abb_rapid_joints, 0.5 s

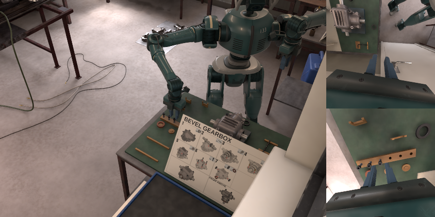R joints 97 71 -109 95 -89 78 -121, 445 -420 940, 0 -1 -100, 59 81 0, 25. L joints 135 20 -107 78 -49 99 -81, 448 81 1260, 0 -1 -100, -70 71 -1, 22. Torso joints 426. Base. Camera 1663 -472 2157, -72 0 -69, 1 100 -1
T_ROB_R: MoveAbsJ [97.2,71.1,-108.7,94.9,-88.9,78.1,-120.8], vmax, fine, tool0;
T_ROB_R: g_MoveTo 25.0;
T_ROB_L: MoveAbsJ [134.6,19.6,-106.9,77.6,-49.2,98.7,-80.6], vmax, fine, tool0;
T_ROB_L: g_MoveTo 21.9;
Set_torso [426.3];
Set_base [0.0,0.0,0.0];

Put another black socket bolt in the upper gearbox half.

T_ROB_R: MoveAbsJ [94.9,70.7,-109.3,94.2,-89.7,75.4,-120.8], vmax, fine, tool0;
T_ROB_L: MoveAbsJ [134.7,19.6,-106.9,77.7,-49.3,98.7,-80.6], vmax, fine, tool0;
Set_base [-0.1,0.0,0.0];
